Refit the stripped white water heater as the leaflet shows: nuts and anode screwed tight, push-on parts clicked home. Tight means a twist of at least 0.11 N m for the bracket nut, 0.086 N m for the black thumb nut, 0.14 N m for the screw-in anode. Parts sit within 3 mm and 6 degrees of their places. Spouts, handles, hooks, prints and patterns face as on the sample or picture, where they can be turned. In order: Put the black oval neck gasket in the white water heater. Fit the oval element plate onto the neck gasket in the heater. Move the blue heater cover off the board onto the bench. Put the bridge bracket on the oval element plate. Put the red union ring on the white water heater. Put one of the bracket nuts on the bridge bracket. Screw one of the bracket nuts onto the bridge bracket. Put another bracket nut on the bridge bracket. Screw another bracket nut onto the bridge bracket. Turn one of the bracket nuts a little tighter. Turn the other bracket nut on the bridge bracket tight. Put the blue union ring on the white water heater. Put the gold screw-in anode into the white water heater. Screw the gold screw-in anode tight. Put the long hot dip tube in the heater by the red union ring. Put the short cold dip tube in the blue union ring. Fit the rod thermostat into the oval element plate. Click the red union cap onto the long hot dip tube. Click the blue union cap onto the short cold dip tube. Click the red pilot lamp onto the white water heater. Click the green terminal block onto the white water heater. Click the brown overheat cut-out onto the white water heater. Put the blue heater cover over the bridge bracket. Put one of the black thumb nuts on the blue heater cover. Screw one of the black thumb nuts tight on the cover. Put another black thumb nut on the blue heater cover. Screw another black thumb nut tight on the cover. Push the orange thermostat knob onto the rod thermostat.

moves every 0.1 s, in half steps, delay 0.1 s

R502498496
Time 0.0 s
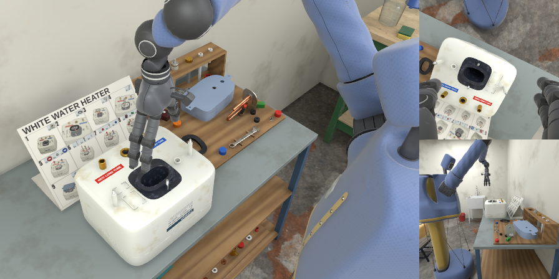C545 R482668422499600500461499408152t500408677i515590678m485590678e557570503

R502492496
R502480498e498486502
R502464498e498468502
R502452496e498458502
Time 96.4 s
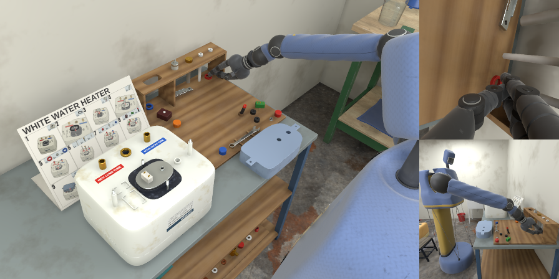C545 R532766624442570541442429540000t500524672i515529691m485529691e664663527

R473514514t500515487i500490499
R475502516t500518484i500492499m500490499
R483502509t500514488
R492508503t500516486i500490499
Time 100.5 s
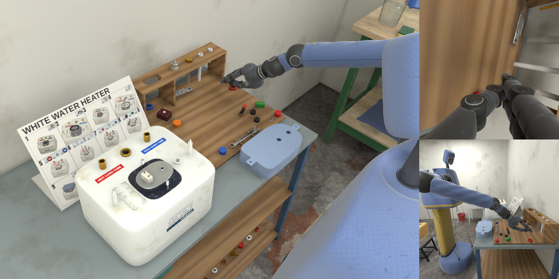C545 R543762604442568544445427541000t500524673i515531692m485530692e684660521

R399496462504510506500t500520483m500494500e431516524
R399496462504508506500t500517485m500495500e423512525
R402496464506508506500t500520483i500486499e423514523
R404498464504510506500t500517486m500493499
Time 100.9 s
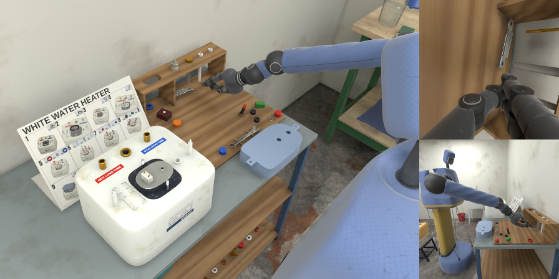C545 R522762597442565549451424542000t500524673i515530692m485531692e669663526

R410500472504508506500t500519484i500487498
R421504483504506504500t500519485i500488498m500492499
R444510498502504502500t500517488i500487497m500489499
R467510510t500519486m500488499e460512505
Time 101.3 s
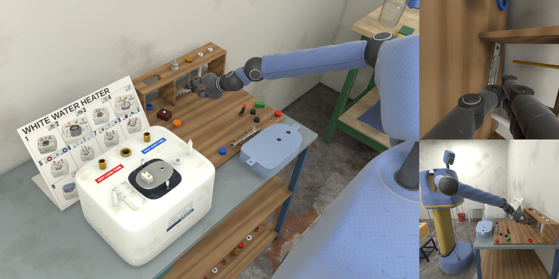C545 R503763592443562555456421543000t500524672i515530692m485530691e654667529

R489506511t500519485i500489497m500489499e478502503
Rt500517486i500489498m500491499e492504501
Ri500487498m500491499
Rt500514487i500486498
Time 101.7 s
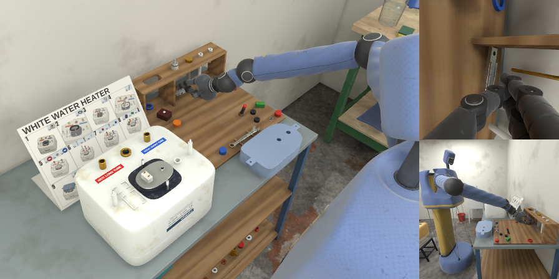C545 R498765594443561555456421543000t500526671i515529691m485532692e648668530

R498500498t500516485i500487499m500489499
R494512502t500516486i500487499m500488499
R490524507t500519482i500488500
R485524515502502500500t500515486i500488499
